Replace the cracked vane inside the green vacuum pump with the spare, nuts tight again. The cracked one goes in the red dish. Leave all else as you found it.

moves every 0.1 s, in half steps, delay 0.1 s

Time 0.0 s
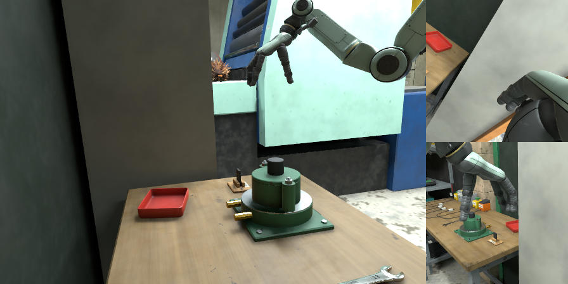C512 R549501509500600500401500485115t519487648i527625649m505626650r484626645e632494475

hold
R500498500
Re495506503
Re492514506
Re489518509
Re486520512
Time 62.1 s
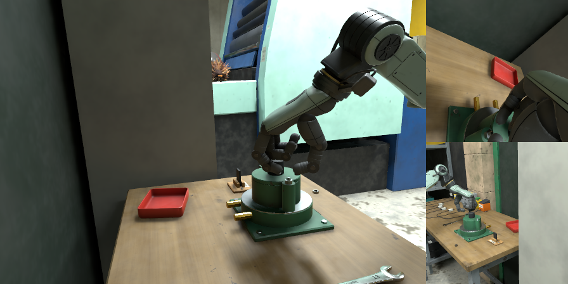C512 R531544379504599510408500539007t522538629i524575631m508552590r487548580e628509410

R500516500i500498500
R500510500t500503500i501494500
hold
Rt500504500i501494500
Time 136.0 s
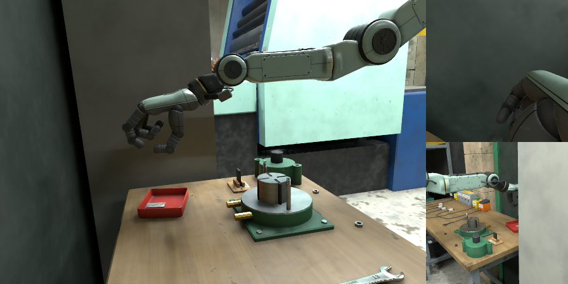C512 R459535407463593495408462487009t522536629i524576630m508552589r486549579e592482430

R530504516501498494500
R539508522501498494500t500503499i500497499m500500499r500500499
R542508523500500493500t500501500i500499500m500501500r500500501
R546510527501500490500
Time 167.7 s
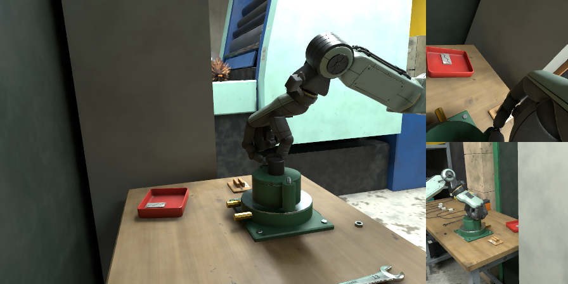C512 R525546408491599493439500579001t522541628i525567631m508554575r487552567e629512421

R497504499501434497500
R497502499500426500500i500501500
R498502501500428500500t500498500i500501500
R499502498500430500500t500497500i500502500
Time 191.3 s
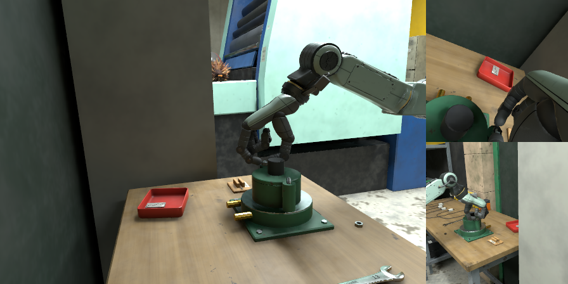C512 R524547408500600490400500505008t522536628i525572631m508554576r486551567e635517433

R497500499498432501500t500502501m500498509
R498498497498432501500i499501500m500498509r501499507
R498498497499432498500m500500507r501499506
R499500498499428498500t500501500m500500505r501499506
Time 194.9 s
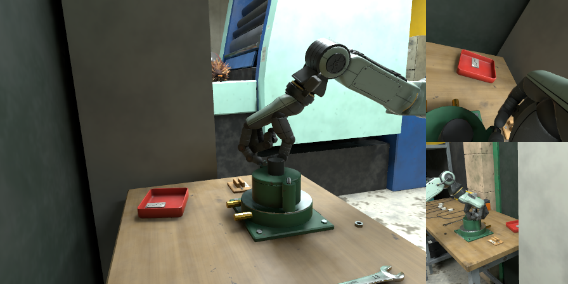C512 R525547408496599491408500540003t522540628i524569631m508554576r486551567e635516428

R497500499498432501500t500496500i499506499m500499507r500498506
R498500501498432501500t500498500m500498509
R497500499498432501500t500502500i500501500m500498509r501499506
R497500499498432501500m500500507r501499507
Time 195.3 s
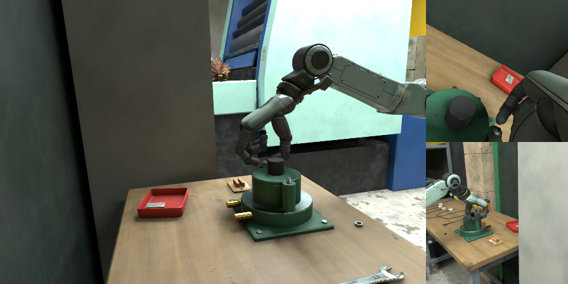C512 R524547408502600490402500482009t522535629i524576630m508552583r486549572e633516435

R497498499500430500500t500502500
R499498498499428498500m500501503r500500505
R498498497499428498500t500499500i500499500r500500502
R499500498498426501500t500503500i501495500
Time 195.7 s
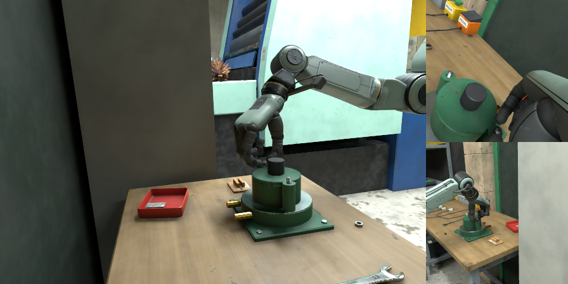C512 R524547407507599493424501435007t522537629i524575631m508552589r487549579e622510438

R499498498498424501500t500504500i501494500
R499498498499432498500i501494500
R499498498499462498500t500499500i500494500
Ri500494500
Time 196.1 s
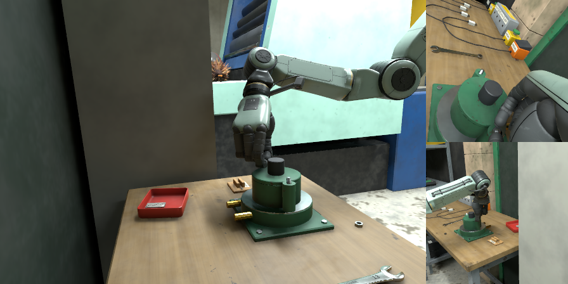C512 R524547407509600497463500407002t522540629i525570631m508552589r487548580e610502439

R500498500500498500500t500501499i500498499
Rt501505498i501497497m500500497r500500497
Rt501507497i502494495m500500496r500500496
Ri501494496
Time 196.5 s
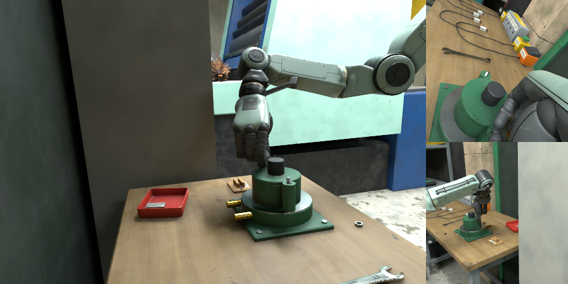C512 R524547407510599497469500405001t522540628i525567631m508552588r487549578e609500439

R501500502500502500500t500507497i501492496m500500496r500500497
R501500502500524500500m500500496r500500497
R499502503500556500500m500500496r500500497
R501502504500574500500m500500496r500500497
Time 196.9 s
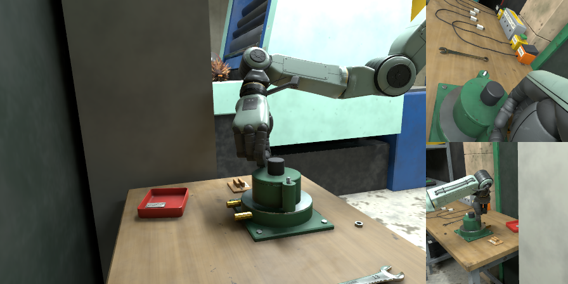C512 R524547407510599496456500410000t522541628i524567631m508552583r487549574e614505439

R502502503500576500500m500500496r500501497
R502502503500574500500
R502502503500570500500m500501497r500501497
R502502503501568502500
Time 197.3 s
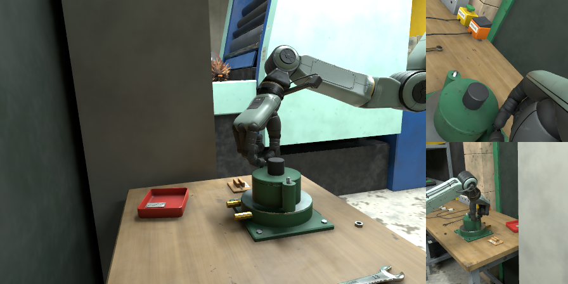C512 R524547407506599491414500448000t522541628i524568631m508552578r487550570e628514437

R504502502501568502500
R504502502500568500500m500501499r499502499
R503502501500566500500
R503502501500564500500
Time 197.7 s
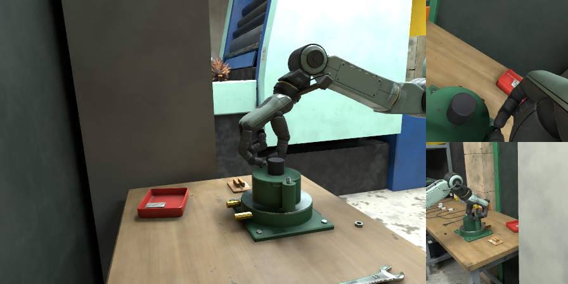C512 R524547408500599489400500498001t522541628i524568631m508554576r486551568e635517432

R503502501500566500500
R504502499502568499500
R504502499502568499500
R504502499500570500500
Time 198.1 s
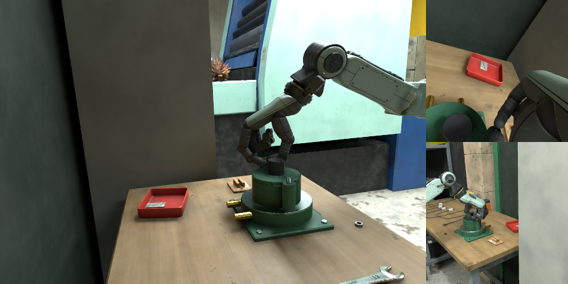C512 R525547408495599491412500547001t522541628i524568631m508554576r486552568e634516426

R503502498500574500500
R503502498502556499500t500504498i501495497
R502502499502498499500t500501500i500499500
R498502501500446500500t500499500i500501500
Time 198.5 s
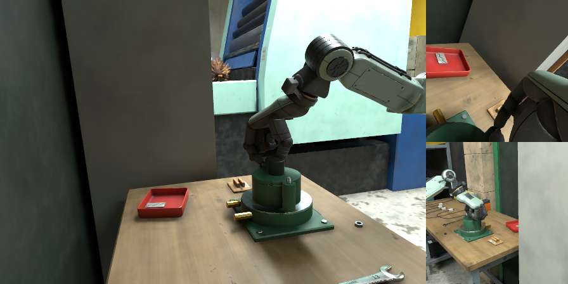C512 R525547408491599494440500580001t522541628i524568631m508554576r486552568e630513422

R498502501500428500500
R497502499500426500500t500498500i500501500
R496500498500426500500t500498500i500501500
R496500498498430501500t500496500i499504499
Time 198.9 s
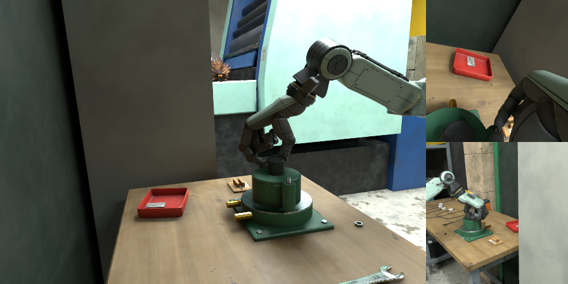C512 R525547408496600491408500539003t522539628i524569631m508554576r486552568e636517429

R497498499498432501500t500496500i499505499
R500498500498432501500m500500501r500499501
R497498499498432501500t500500501i500503500m500499506r500498505
R496498498498432501500t500502501m500500507r500499506
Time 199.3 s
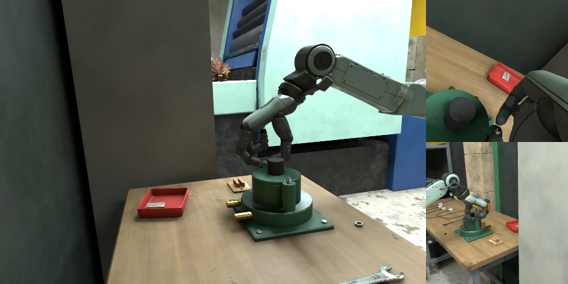C512 R525547408501600491401500488010t522535628i524574631m508554577r486551569e634516434

R496498498497432499500m500500507r501499507
R497498499497430499500m500500507r501499506
R497496499498428501500r500498505
R496496498498426501500t500499500i500497500m500499505r500499504
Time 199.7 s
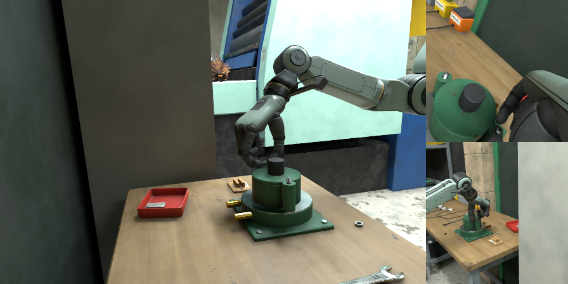C512 R524548408507600493420501440008t522537629i524576631m508553586r487549577e623511438

R500496493497424499500i501494500
R499498496498424501500r500500501
R499498498498446501500i500495500
R498496501499478498500i500495500
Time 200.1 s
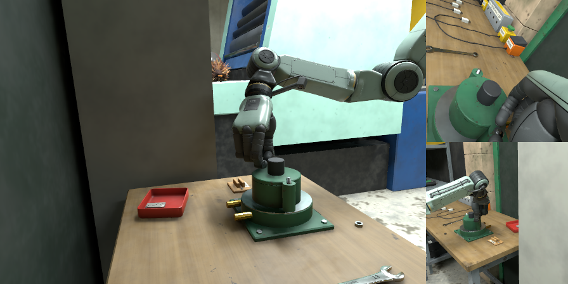C512 R524547407509600496459500409006t522536629i524571631m508553590r487548580e612503439

Ri500495500
R500498500500500500500i500497500
Rt500503499i500498498m500500499r500500499
Rt501506498i501495497m500500496r500500497
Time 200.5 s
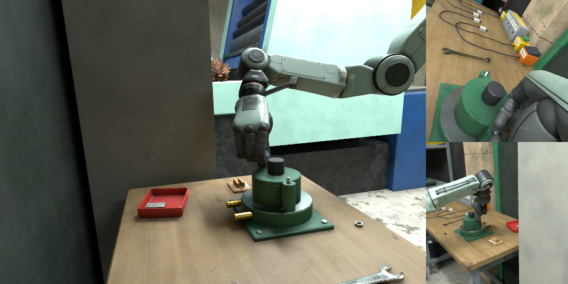C512 R524547407510599497468500405005t522536629i524568632m508553590r486548580e608500439

R499500503500514500500t501508497i502493496r500500496
R501500504500544500500i501494496m500500496
R501500504500568500500t500507498i501492496m500500496r500500496
R502500503501574502500m500500496
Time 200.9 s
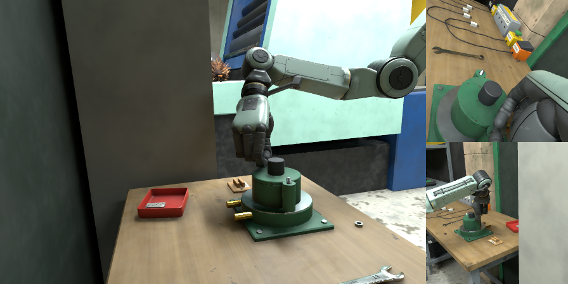C512 R524547407510599495454500411001t523540628i525567631m508553586r486548576e613504439

R502500503501574502500m500500496r500500497
R502502503498572501500i502491495m500500496r500501497
R502502503498570501500
R504502502500568500500m500500497r500501497
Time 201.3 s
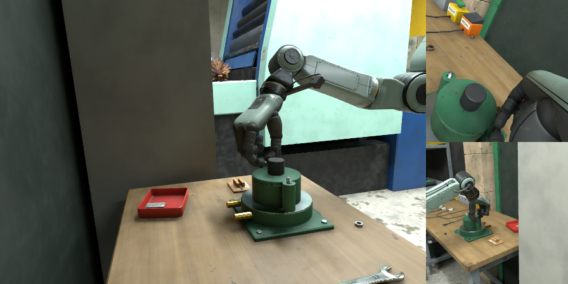C512 R524547408506599491414500449000t522541628i524567631m508553580r486549572e627513437

R504502502500568500500m500501497r500501497
R503502501501566502500
R503502501503566501500
R504502499502566499500m500501499r500502499
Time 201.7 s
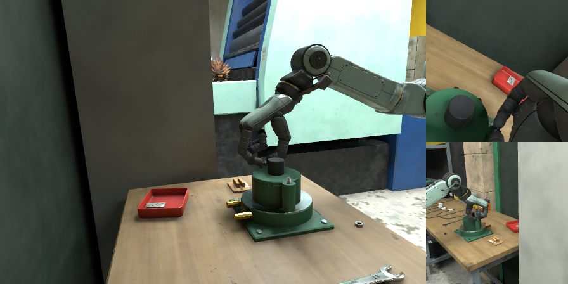C512 R524547408499599489400500505001t522541628i525567631m508554577r486550569e636517431

R504502499500566500500
R504502499500568500500
R504502499502570499500
R503502498502572499500
